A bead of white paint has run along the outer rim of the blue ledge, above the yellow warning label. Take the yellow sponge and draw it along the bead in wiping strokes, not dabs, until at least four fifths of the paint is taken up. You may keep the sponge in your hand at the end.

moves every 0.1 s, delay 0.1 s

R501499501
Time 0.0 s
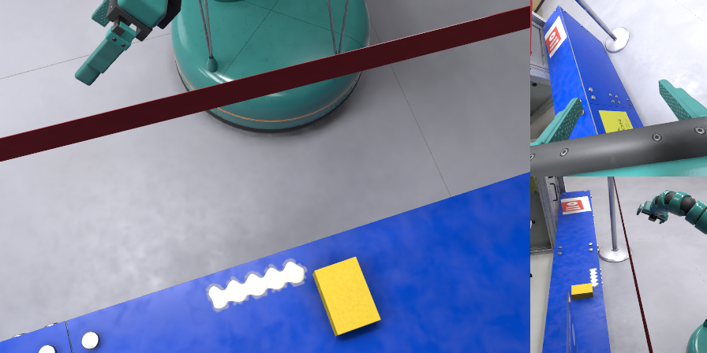C571 R447649342432566469495538593110e517620409

R501501501
R501507501e500508500
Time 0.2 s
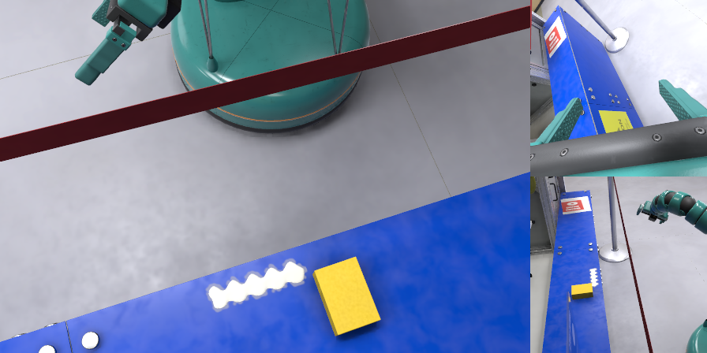C571 R447650342432567469495538593110e518620410

R500514501e500516500
R500520500e500521500
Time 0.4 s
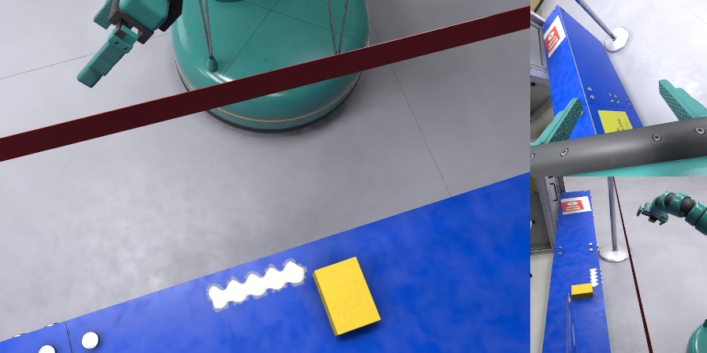C571 R447653343432567469495538593110e517623410

R501525500e499523501
R501525501e499522502
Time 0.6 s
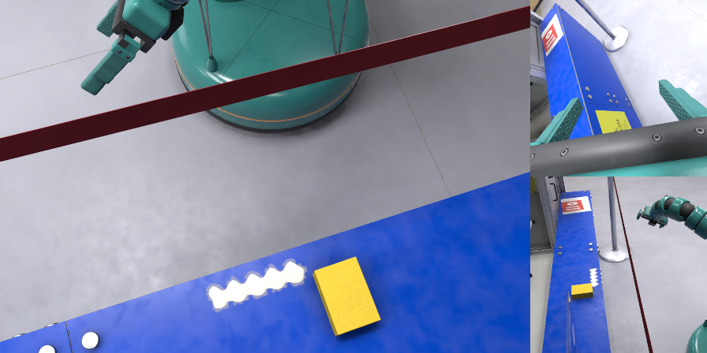C571 R447657342432567469495538593110e517625410

R501520501e500520501
R501517501e501519500
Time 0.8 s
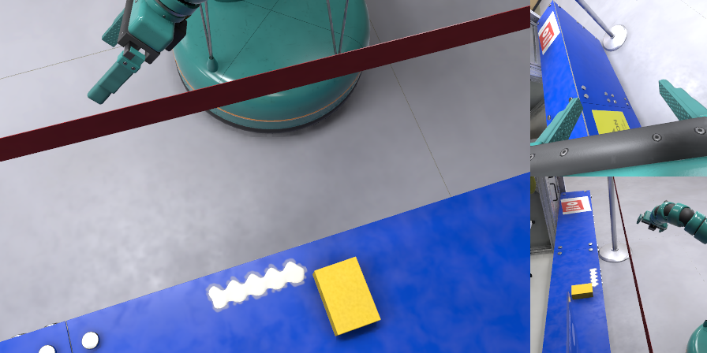C571 R447663342432566469495538593110e517632410

R501519501e500520500
R500518501e500519500
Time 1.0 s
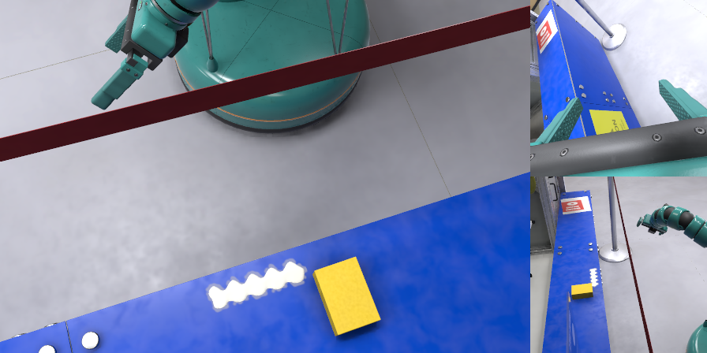C571 R448667342432567469495538593110e517637410

R500518501e500519500
R501518501e500520500
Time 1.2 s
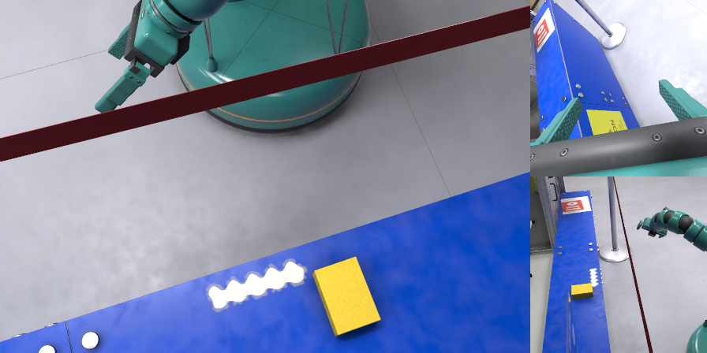C571 R447671342432566469495538593110e517641410

R501519500e500520500
R501517500e501519499
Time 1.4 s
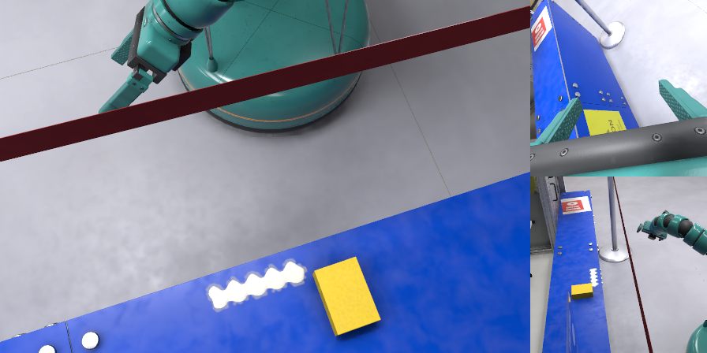C571 R447676342432566469495538593110e517645410

R500512501e501518498
R500505501
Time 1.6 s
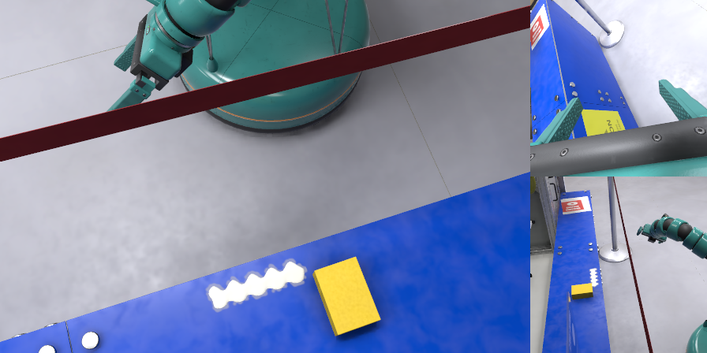C571 R447679342432567469495538593110e517649409

hold
R501500501
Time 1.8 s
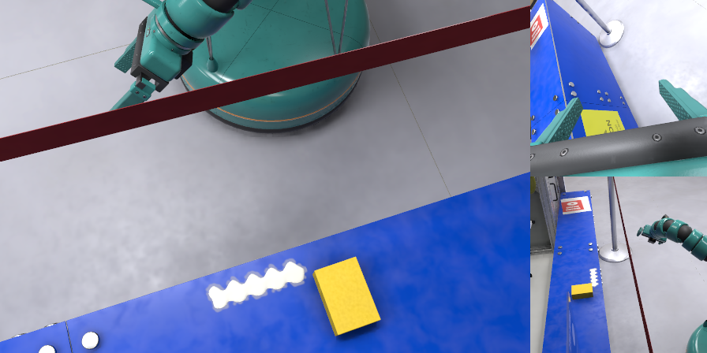C571 R447679342432566469495538592110e518650409

hold
hold
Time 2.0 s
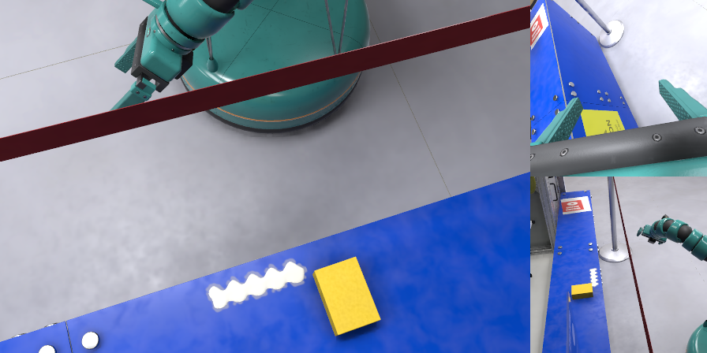C571 R447679342432566469495538593110e517650409

R509501494500496501500
R518503486499492502500
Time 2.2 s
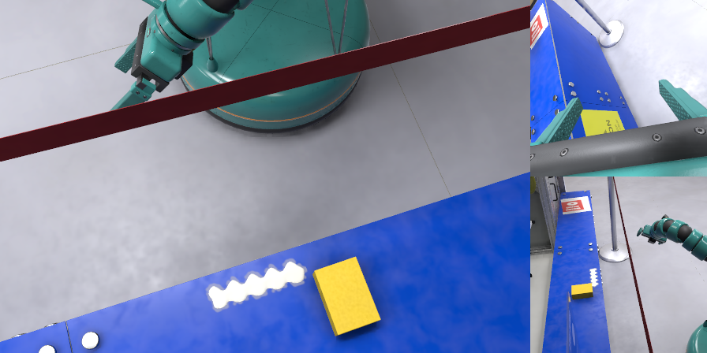C571 R449679341432566468493537592110e518650410

R525504479499488503500
R529504476500485503500
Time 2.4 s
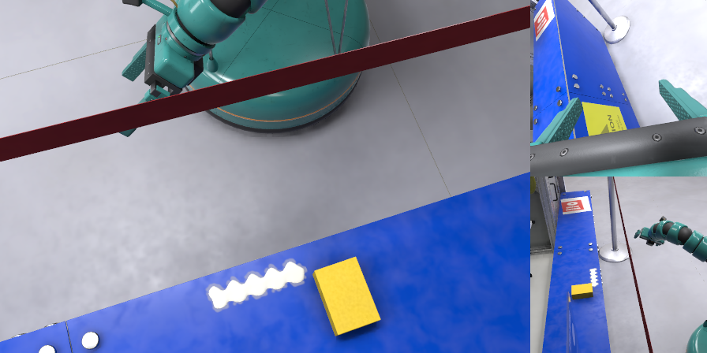C571 R452680338433565464487538592110e518650410

R532505474500483504500
R533505473500482504500
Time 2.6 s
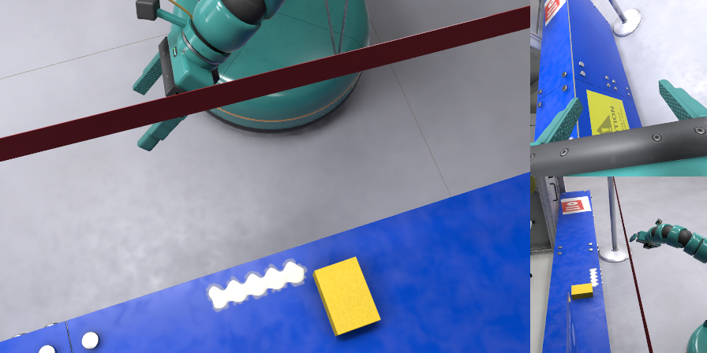C571 R460681331437563454473537589110e520651412

R532505474500482504500e503504503
R531504475500482505500
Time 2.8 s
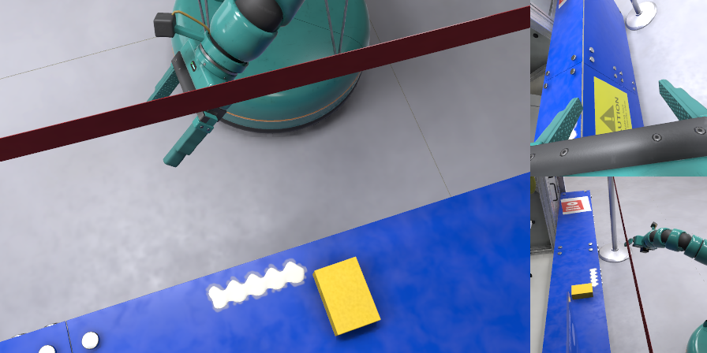C571 R467683325441561447460535585110e521651412

R530505477501482505500
R530505477501481504500
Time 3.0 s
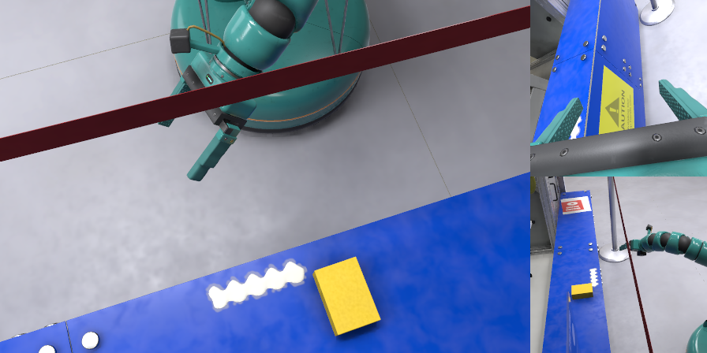C571 R474684320446559440448532579110e522652413

R528503478501481504500e496508500
R527503479501482505500e493513499
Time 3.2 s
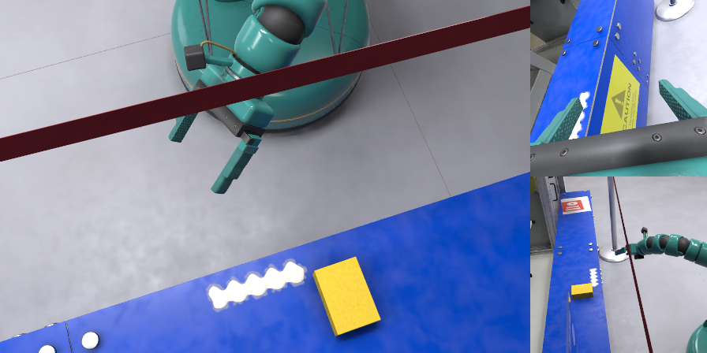C571 R480685316453558434437530572110e522653412

R527503480501482505500e496507498
R526504481501482505500e500501497
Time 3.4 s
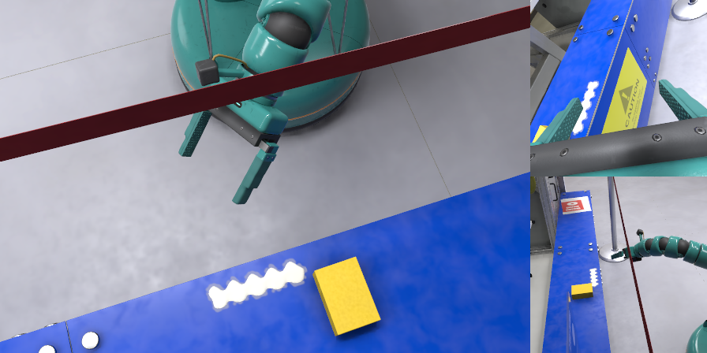C571 R485686311459557429427526563110e521655411

R526503482501482505500e500501496
R525503483501482504500e498502494
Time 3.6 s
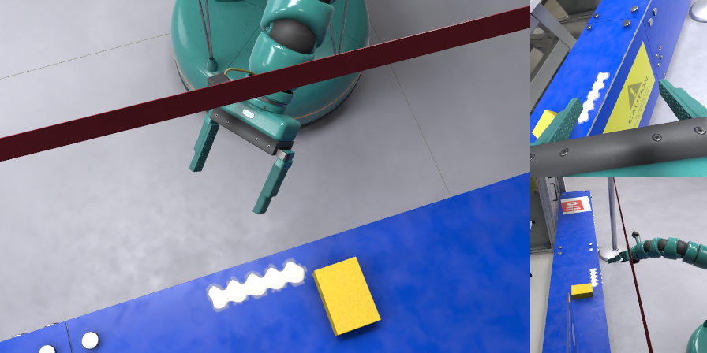C571 R491687307466557425419522554110e521656410

R524502483501481504500e497501493
R523503484502481505500e498499492
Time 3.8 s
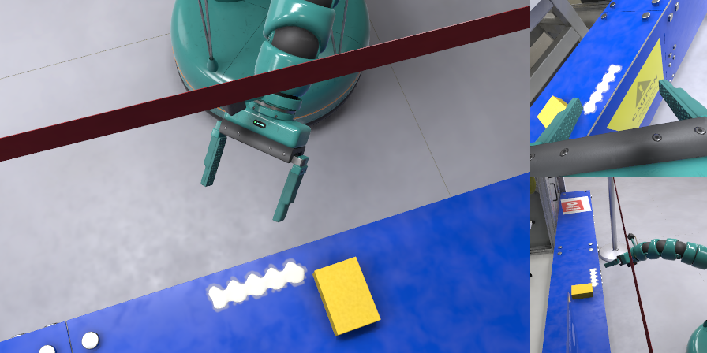C571 R496688303475557421412519542110e520656409

R523503485502482505500
R523502485501482504500
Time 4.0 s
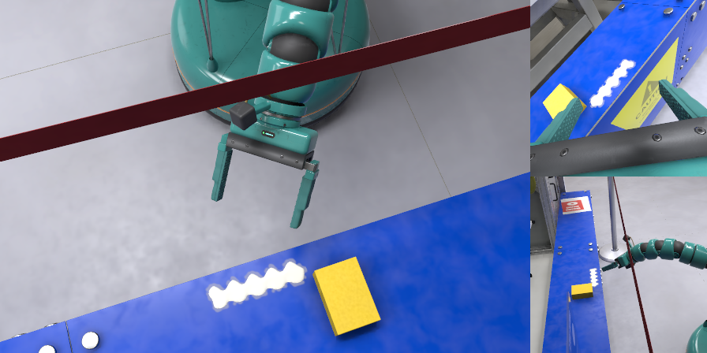C571 R501689300483557420406515531110e520656407

R523503486501482504500
R522504487502482505500
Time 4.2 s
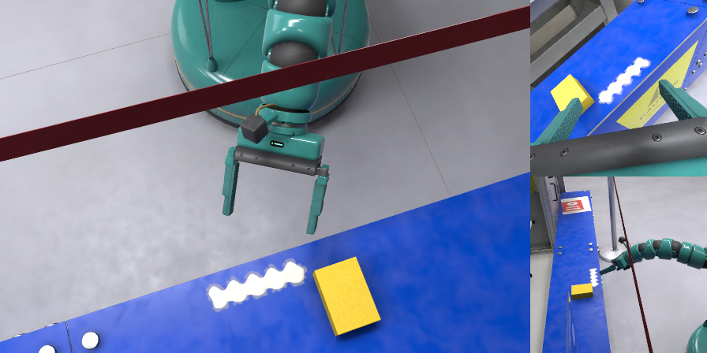C571 R505689296491557418402512519110e517658404

R522504488502481505500
R522503488502481504500
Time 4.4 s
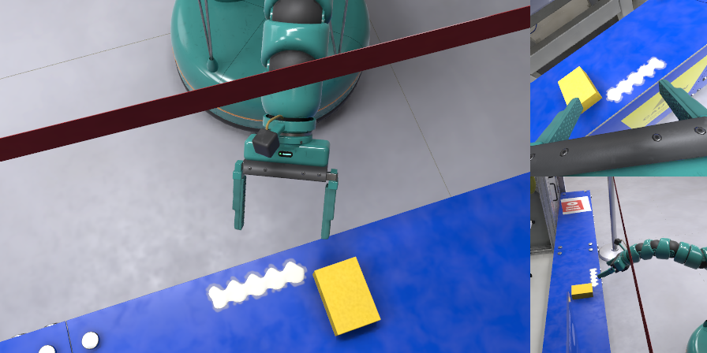C571 R510690293500558419400508505110e514661401

R521503488502482504500
R520502489502482504500e487504481
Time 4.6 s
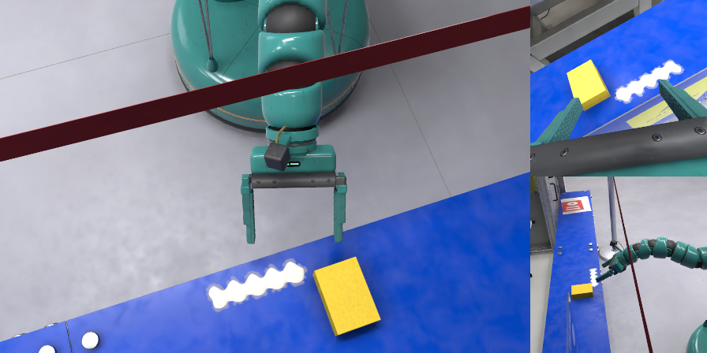C571 R514692291509560420400505492110e511663397

R518501490501483503500e492499482
R516501492501485503500e496496483
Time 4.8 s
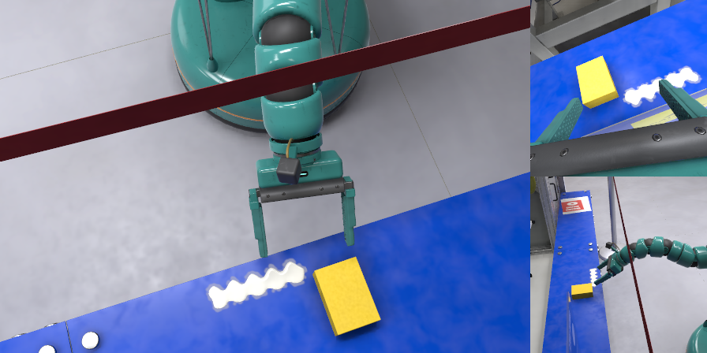C571 R518692288517561422402502480110e509663393

R512501494501488502500e498495486
R509501496501491502500e498496489
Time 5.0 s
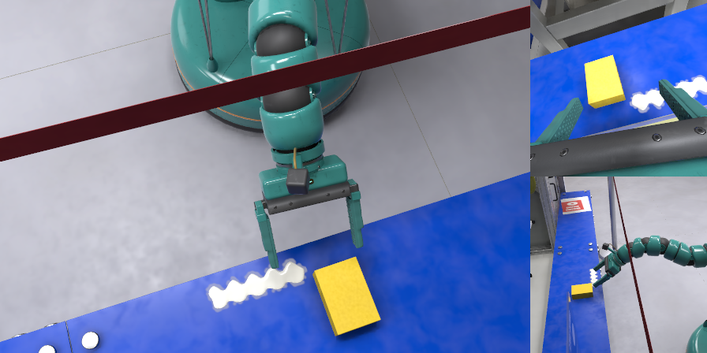C571 R521692287523562425404500471110e509662390

hold
R502498500
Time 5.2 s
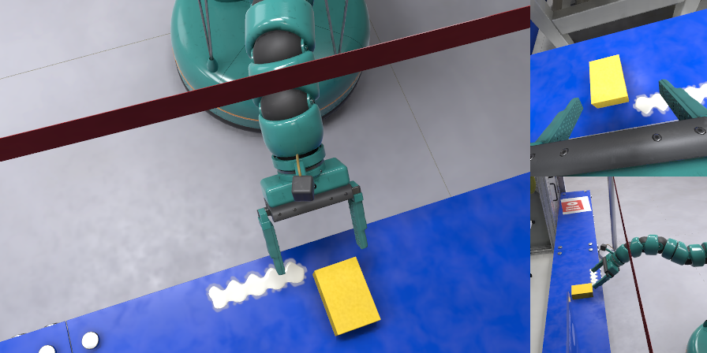C571 R522693286525562426405499468110e509661389

hold
hold
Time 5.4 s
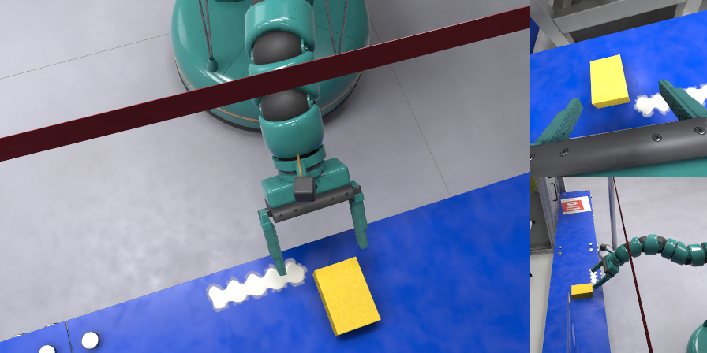C571 R522693286525562426405499468110e509661389

hold
hold
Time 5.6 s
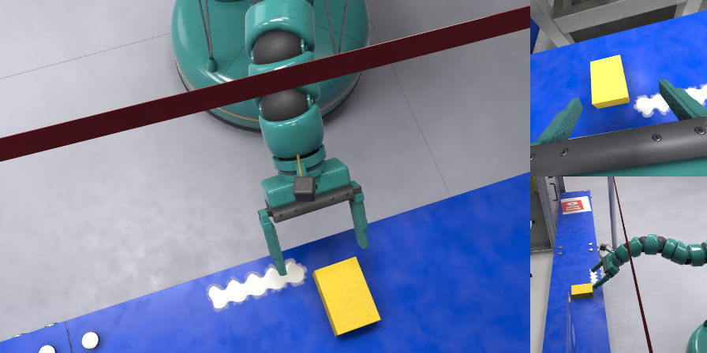C571 R522693286525562426405499468110e509661389

R501499501
R501498501
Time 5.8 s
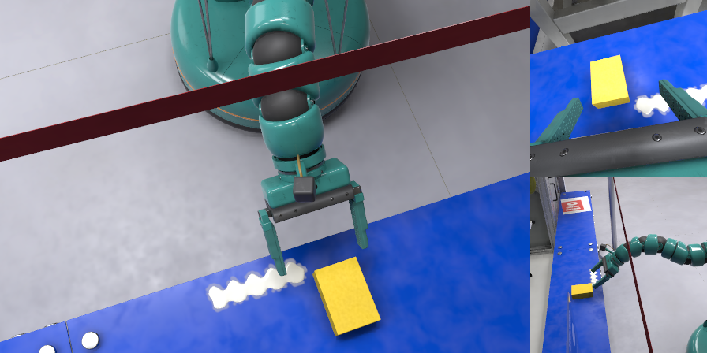C571 R522693286525562426405500468110e509661389

R501498501
hold
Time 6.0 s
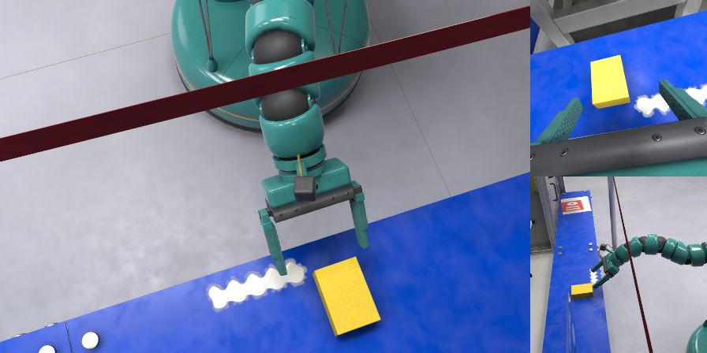C571 R522692286525562426405500468110e509661389

hold
R505502495e505496494
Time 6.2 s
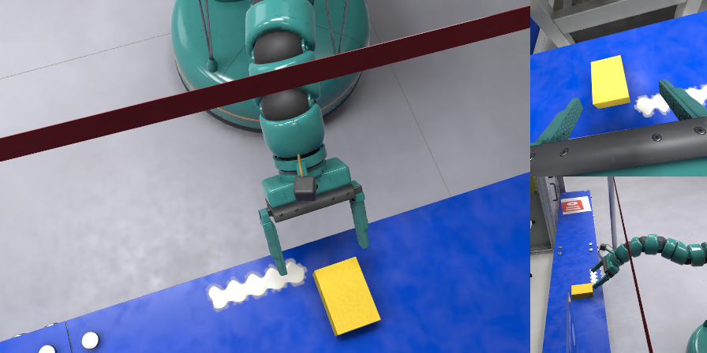C571 R522692286525562426405500468110e509661389

R510506489e509492489
R514508486500499500500e508491486
